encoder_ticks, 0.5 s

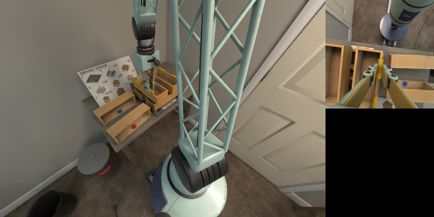R joints 21 15 129 0 36 -20, 516 -185 217, 0 0 -100, 1 100 0, 17. Torso joints 64. Base. Camera 36 157 690, 47 -45 -76, -69 -72 0
2286,2216,3519,2050,2460,1816,17,64,0,0,2048

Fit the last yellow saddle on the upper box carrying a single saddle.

2286,2230,3528,2050,2437,1816,11,64,0,0,2048
